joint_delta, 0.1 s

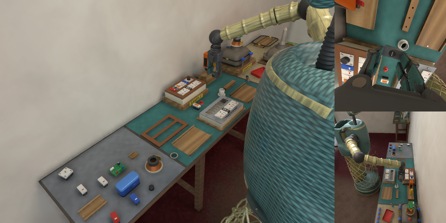R joints 109 46 51 89 -77 -65 -67, 819 -355 160, 1 -1 -100, -98 -22 -1, 45. Torso joints 718. Camera -212 623 933, 68 -41 -61, -55 -84 -6

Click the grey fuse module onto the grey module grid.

R512502493572476509568490
